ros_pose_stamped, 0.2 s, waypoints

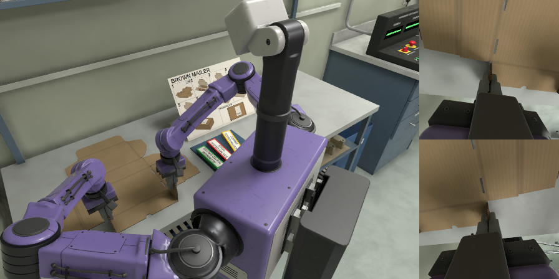R 432 -87 50, 2 5 -100, -34 -94 -5, 7. L 515 144 51, -1 -6 -100, -34 -94 6, 7. Base. Camera -123 469 856, 45 -65 -61, -83 -56 -1
right_pose: {position: {x: 0.4315, y: -0.0872, z: 0.0495}, orientation: {x: -0.985, y: 0.171, z: -0.006, w: 0.026}}
right_gripper: {position: 0.0065}
left_pose: {position: {x: 0.5153, y: 0.1444, z: 0.0506}, orientation: {x: 0.985, y: -0.172, z: -0.001, w: 0.029}}
left_gripper: {position: 0.0066}
base: {forward: 0.0000, left: 0.0000, turn_left: 0.000}

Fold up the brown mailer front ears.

right_pose: {position: {x: 0.4317, y: -0.0917, z: 0.0494}, orientation: {x: -0.988, y: 0.154, z: -0.005, w: 0.026}}
right_gripper: {position: 0.0000}
left_pose: {position: {x: 0.5069, y: 0.1414, z: 0.0504}, orientation: {x: 0.988, y: -0.155, z: -0.001, w: 0.029}}
left_gripper: {position: 0.0000}
base: {forward: 0.0002, left: 0.0000, turn_left: 0.001}
